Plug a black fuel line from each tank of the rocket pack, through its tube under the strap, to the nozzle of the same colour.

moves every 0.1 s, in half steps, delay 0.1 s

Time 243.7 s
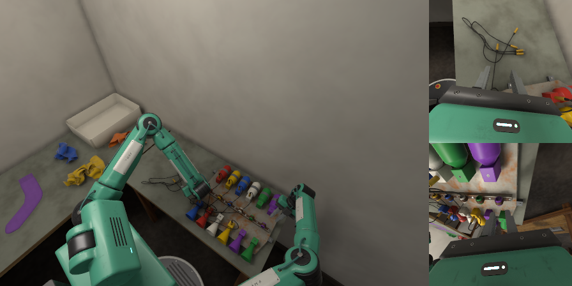C549 R581767349452585478578531446022e572688280 L463762395458574553578501562046e428664410

L419544579496500498500e372568554
L423550574498500497500e374580543
L436566560499500498500e398590532
L452578545e432584520
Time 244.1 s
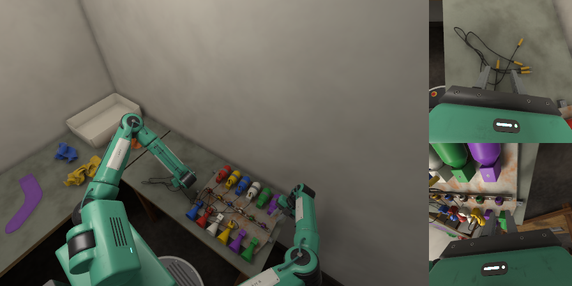C549 R581767349452585478578531446022e572688280 L446772412459576551578501562046e402677421

L473572525500502500500e475564508
L489552509e493546504
L497526499e501528502
L499508498e504514500
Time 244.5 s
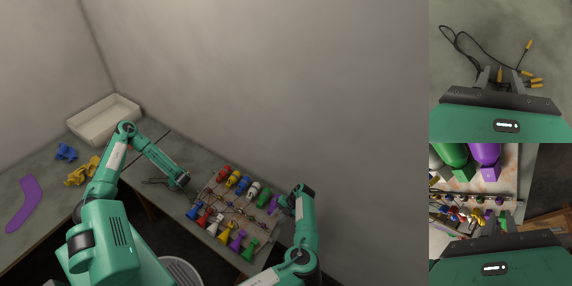C549 R581767349452585478578531446022e572688280 L439787418460576550579501562046e393692424

hold
hold
hold
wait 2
L504512495494498494479
